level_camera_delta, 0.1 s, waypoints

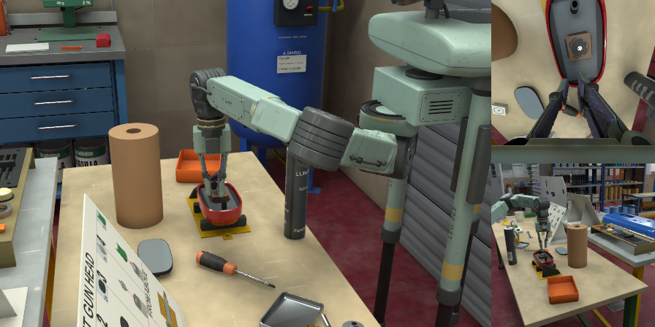R -69 571 1195, 4 100 -5, 100 -3 9, 15. Base. Camera 690, 0 39 92, 100 -1 0

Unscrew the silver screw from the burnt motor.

R499501536504518502500 B500500500
